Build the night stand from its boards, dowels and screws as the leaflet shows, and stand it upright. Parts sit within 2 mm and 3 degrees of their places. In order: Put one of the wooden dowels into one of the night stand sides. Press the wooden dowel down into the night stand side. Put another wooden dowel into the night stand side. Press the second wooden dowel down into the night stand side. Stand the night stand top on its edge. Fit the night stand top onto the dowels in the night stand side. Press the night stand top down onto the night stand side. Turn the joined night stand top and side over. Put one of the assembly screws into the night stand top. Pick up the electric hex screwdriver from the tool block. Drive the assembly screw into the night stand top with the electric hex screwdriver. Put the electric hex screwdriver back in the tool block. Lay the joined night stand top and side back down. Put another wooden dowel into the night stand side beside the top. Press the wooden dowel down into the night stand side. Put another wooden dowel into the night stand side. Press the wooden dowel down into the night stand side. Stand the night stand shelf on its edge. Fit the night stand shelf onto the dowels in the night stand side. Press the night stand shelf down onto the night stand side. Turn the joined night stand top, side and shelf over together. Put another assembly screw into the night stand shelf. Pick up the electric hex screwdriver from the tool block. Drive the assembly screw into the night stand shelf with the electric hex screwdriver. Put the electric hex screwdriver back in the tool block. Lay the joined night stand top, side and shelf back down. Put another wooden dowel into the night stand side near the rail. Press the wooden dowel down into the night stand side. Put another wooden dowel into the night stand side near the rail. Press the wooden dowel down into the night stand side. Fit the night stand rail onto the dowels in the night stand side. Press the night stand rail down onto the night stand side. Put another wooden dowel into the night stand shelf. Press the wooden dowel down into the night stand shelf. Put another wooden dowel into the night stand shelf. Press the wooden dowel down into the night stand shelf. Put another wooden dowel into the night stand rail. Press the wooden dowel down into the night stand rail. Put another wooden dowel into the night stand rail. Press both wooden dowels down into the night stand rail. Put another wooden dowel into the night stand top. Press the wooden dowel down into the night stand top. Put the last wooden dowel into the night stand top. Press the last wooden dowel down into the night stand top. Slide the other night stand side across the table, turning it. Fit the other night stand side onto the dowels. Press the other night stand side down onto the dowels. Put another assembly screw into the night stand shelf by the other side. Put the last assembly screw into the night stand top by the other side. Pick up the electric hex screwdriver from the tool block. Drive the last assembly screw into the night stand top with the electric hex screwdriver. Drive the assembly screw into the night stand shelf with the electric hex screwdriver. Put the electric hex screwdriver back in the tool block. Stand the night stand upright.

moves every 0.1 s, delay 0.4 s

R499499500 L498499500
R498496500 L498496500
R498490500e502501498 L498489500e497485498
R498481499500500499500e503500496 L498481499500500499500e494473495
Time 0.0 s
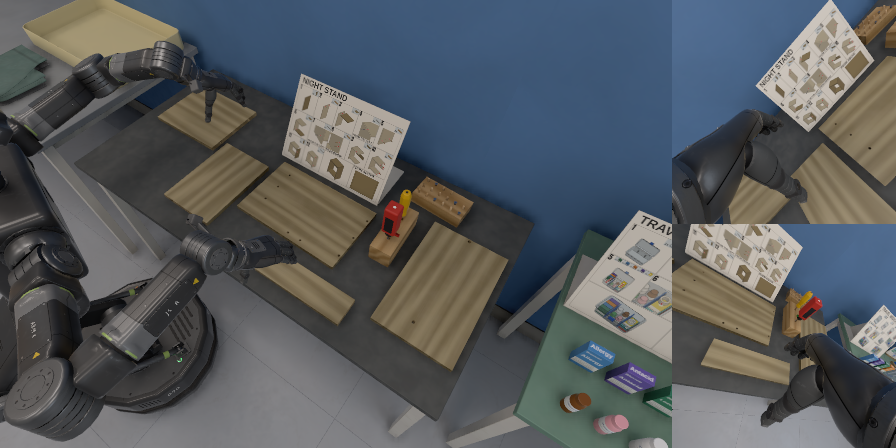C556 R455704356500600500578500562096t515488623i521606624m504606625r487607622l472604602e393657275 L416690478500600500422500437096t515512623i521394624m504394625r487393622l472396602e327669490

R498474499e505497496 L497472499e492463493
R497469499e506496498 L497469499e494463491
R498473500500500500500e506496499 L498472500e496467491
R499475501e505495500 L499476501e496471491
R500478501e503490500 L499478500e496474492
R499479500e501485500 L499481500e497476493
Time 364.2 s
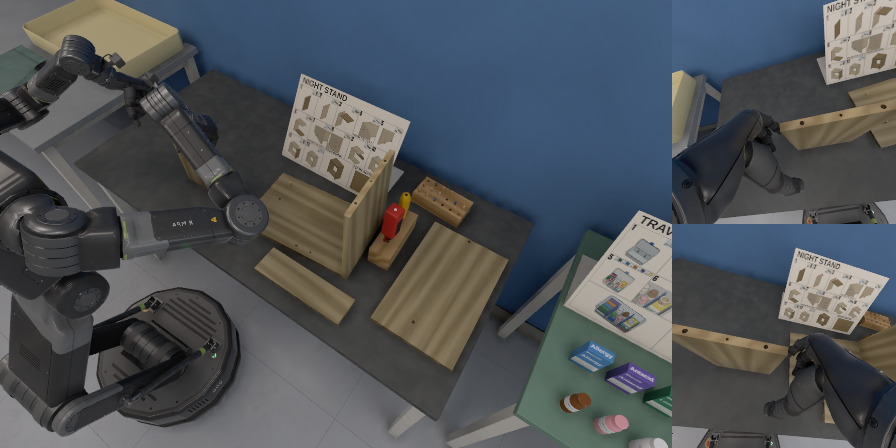C556 R402689441462592507574526562054t515499625i515593626m506543574r490540566l479539560e445676369 L361689471518592465464473410054t515501624i515407626m506456574r490460566l478461560e276680468

Li506505502
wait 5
R495501500e502498499 L502501496
R496501499e504494497 L501501497i506507501
R497501499e506492495 L500501498
R498500498e505493495 L499501498
R501500497e505496493 L497501499
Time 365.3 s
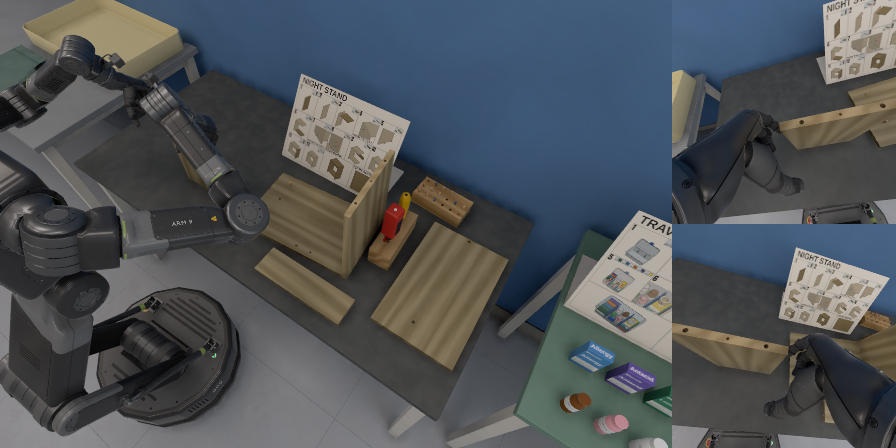C556 R402689441462592507574526562054t515499625i515594625m506543574r490540566l479539560e446674368 L361689471518592465464473410055t515501624i515405625m506456574r490460566l478461560e275679469

R503499495i504496501 L495499501i503504501
R506492493 L492491503i503502501
R508483491i501499501 L490483505i501501501e489485505
R508479492i498502500 L490479505i498498500e488478508
R506481493i496504499e507485496 L492481504i496496499e491480506
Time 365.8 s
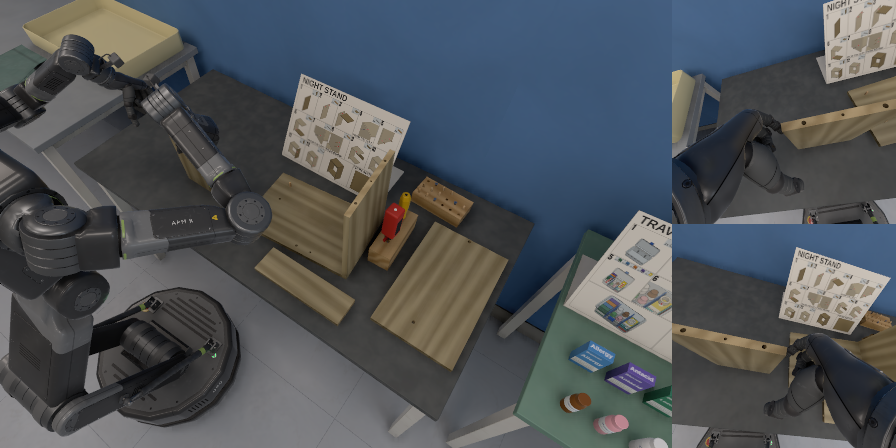C556 R403689441461592507573527563053t515499625i518592626m506543574r490540566l479539560e448671366 L360689471518592465464473411053t515501624i518408626m506456574r490460566l478461560e274679469

R504489496i496504499e505488497 L495489502i496496499
Ri497503499 L498494500i497497499
hold
hold
hold
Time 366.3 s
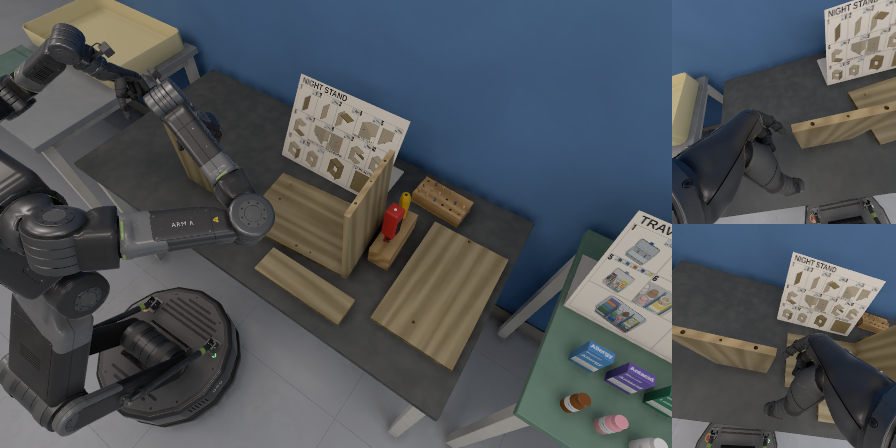C556 R406683438460592506572527564053t515499625i518591626m506543574r490540566l479539560e451668363 L356683474518591464462473412053t515501624i518409626m506456574r490460566l478461560e270672471

hold
Lm500500501
R499499499 Lt500503500i502497500m500499509r500500502l501501501
Lt500506500i504492500m499489533r499498526l502503513
Lt500509499i505491499m498459547r496473551l499491537
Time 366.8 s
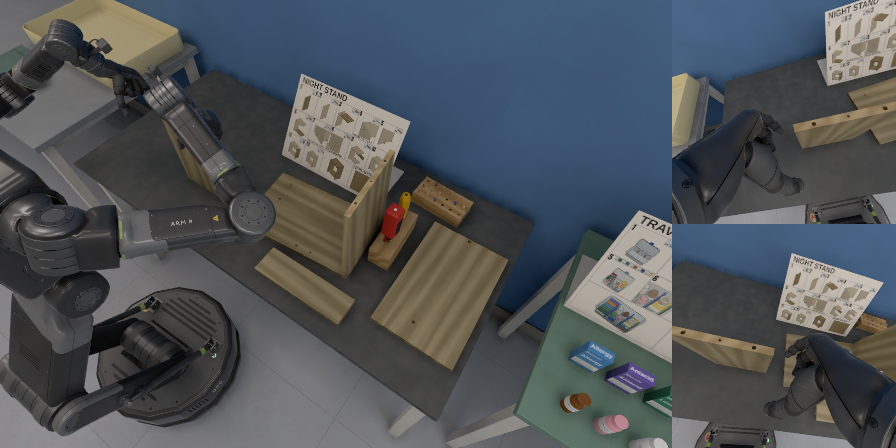C556 R407682438460591506572527564054t515499625i515594626m506543574r490540566l479539560e452666363 L356682474518591464462472412055t515501624i515406625m506456574r490460566l478461560e270672471

Li504496500m498446539r496448551l493460546
Lt500505499i502497499m499457516r498438527l492433526
Lm500480502l494450506
Lt500502500m500487499l499474493
Lr501494498l500492496
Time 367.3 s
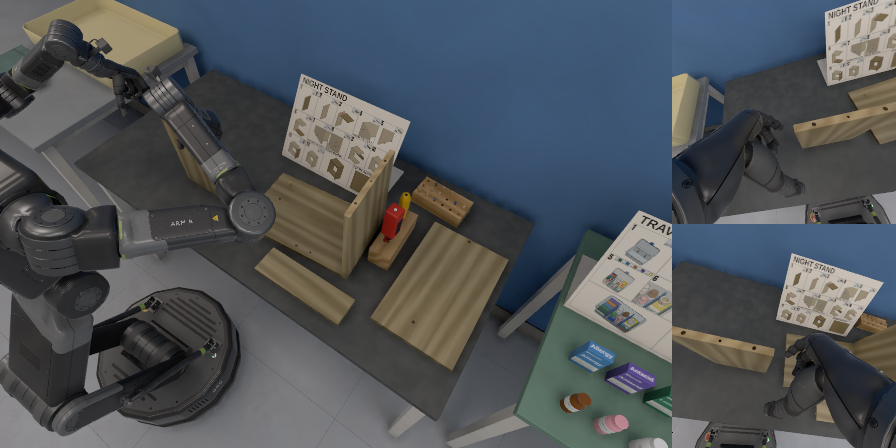C556 R406682438460591506572527564054t515499625i515594626m506543574r490540566l479539560e452666363 L356682474518591464462472412071t515507624i519397625m505444609r489457595l480464577e270672471

Ll500495497
Ll499495497
Rt500498500i501503500m500500507r500500502
Rt500494500i503507500m499507526r500497515l501497507 Ll500498499
Rt500491499i505509499m498531545r498515543l500503530
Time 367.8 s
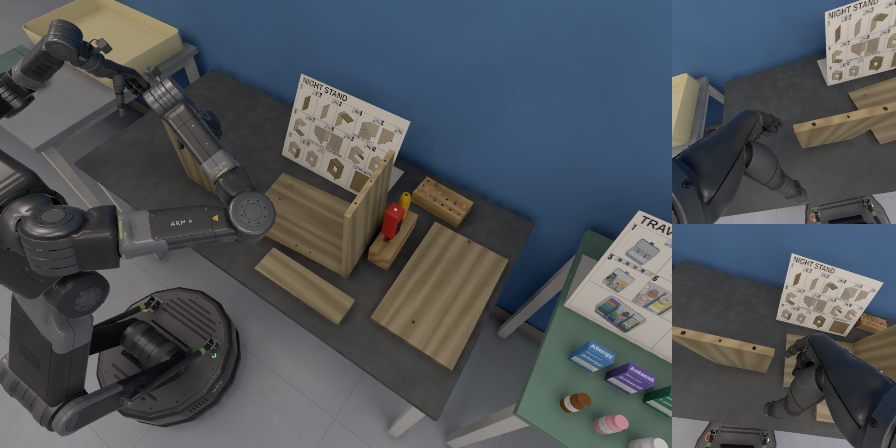C556 R406682438460592506572527564054t515499625i515594626m506543574r490540566l479539560e452666363 L356682474518591464462472412096t515512623i521394624m504395625r487395622l472401605e270672471

Rt500491498i505508498m499556541r497549552l496531547
Rm501550523r497563536l493565533
Rm499533504r499550511l494556513
Rt500499500i500501500m499514499r500521499l496531496
Rr500510499l499511495
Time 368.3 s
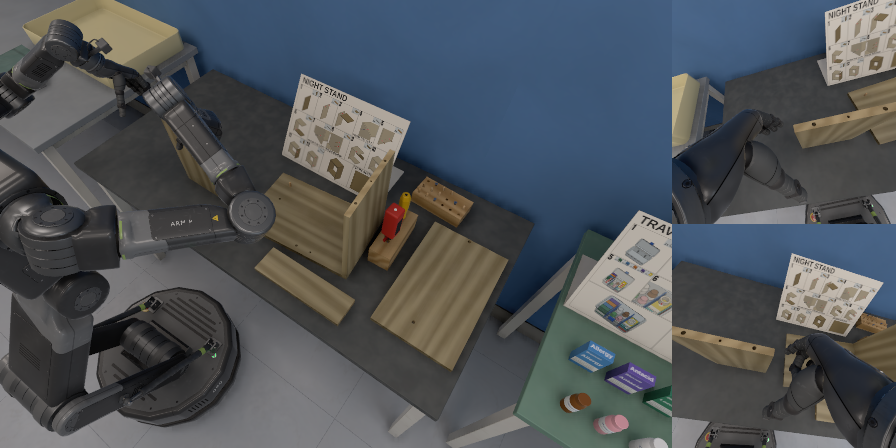C556 R406682438460592506572527564068t515494624i518602625m505551603r490538586l478535571e452666363 L356682474518591464462472412096t515512623i521394624m504393625r488393621l472395602e270672471

Rl499507497
hold
hold
hold
hold
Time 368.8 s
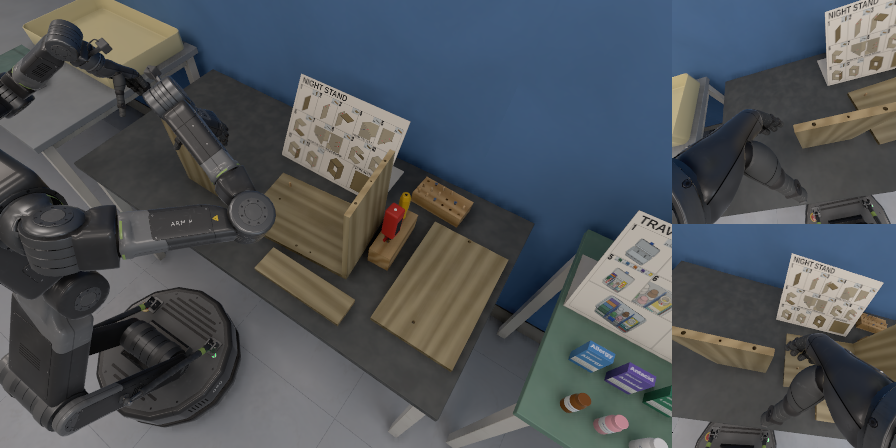C556 R406682438460591506572527564096t515488623i521607624m504606625r487604622l473600604e452666363 L356682474518591464462472412096t515512623i521394624m504393625r488393621l472395602e270672471

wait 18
R502496500t500510501i500490501m500493500r501494500l500495503 L506494498503503500500t500495501i500510501m500506500r500506500l500504502
R505493501t500516501i500484501m500488500r501488500l500491505 L513488497506506501500t500489501i500515501m500512500r500512500l500508504
R509490502t500515501i500486501m500487501l500490505 L524484495509509502500t500488501i500514501m500512500r500512500l500508504e524481510
R510488502t500513500i500488500m500487500r500489500l500490503 L533484493511511502500t500487500i500512500m500512500r500512500e528476511
R510488502t500513500i500487500m500488500r500489500l501490502 L538487491512513502500t500488500i500512500m500512500r500512500l501506503e535480508
R508489501t500512500i500488500m500488500r500489500l500489500 L539492489513513502500t500488500i500511500m500512500r500512500l501510503
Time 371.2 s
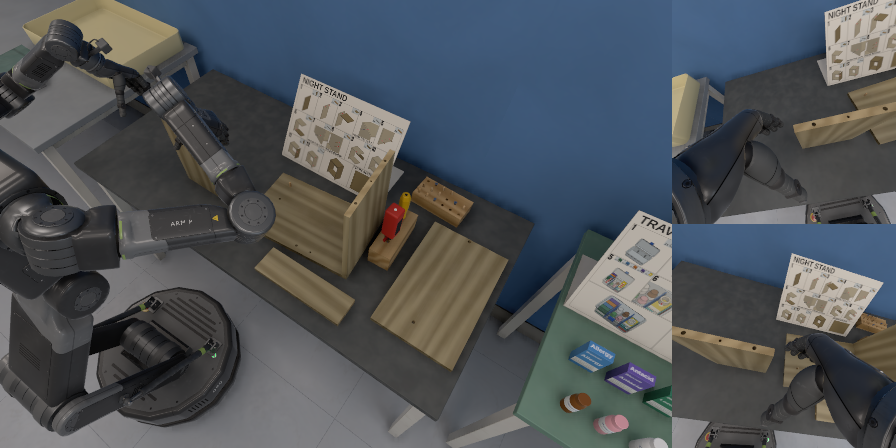C556 R406682438460592506572527564096t515490624i521603625m504605625r487606622l472602604e452666363 L356682474518592464461473412096t515511623i521397625m504395625r488395622l472396603e270671471

R507491501t500505500i500495500m500490500r500489500 L537500486513513503500t500488500i500505500m500512500r500511500l501511502
R507490502t500503500i500497500m500495500r500496500 L534506484513512503500t500496500i500504500m500505500r500505500l500513501
R507490502i500498500m500499500r500495500e502490500 L530511484512512504500t500497500m500505500r500504500l500505500
R506491502t501514498i500491499m500498499r500496500e504489497 L527514486512511503500t500501500i500501500m500501500l500504500
R505493501t500501500i500499500m500499500e504489496 L521513491510509503500t500496500i500502500m500502500
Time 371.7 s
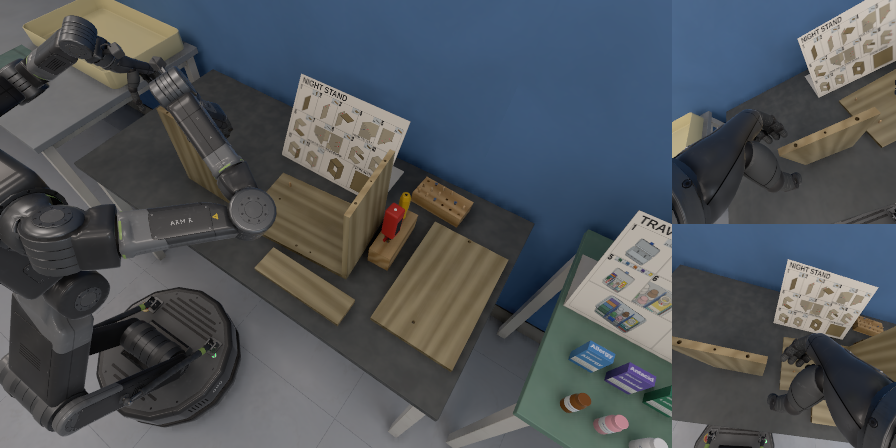C556 R411677439460591506572527564053t515514624i521580625m504584625r488586622l473582611e452663363 L371676471509597479446486417059t515491624i521420625m504415625r488416621l472409608e285663475

R503494501i500502500m500498500e503490497 L514510495507506501500t500499500i501501500
L506505498t500498500i500502500
L501502498501501500500i500499500
Li500499500
Li500499500
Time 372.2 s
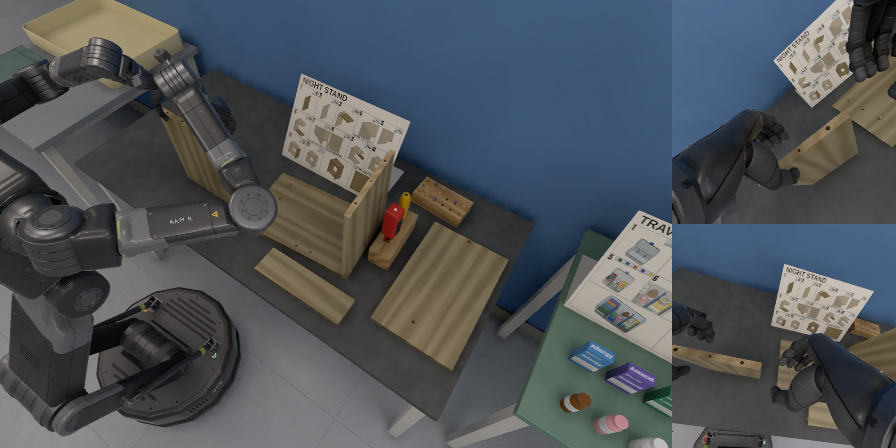C556 R414673440460591506572527564037t516523624i521572625m504577625r488578622l472580609e454659362 L385681466500600497432498427047t515485624i520423625m504423625r488423622l473421609e299663474

hold
R499499499
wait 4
R498499499
hold
hold
hold
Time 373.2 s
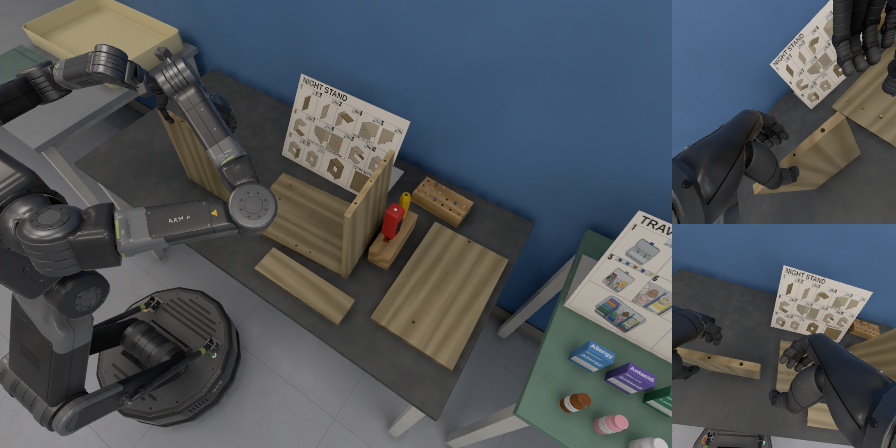C556 R415673440460591506572527564044t515517624i521577625m504576625r488577622l472580609e454657362 L387683465500600500430500429045t515483624i521424625m504423625r488423622l473421609e300663473

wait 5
L499507499
L499514499
L498519499
L498518500500499499500
L499518499
L499517499
L499511499
hold
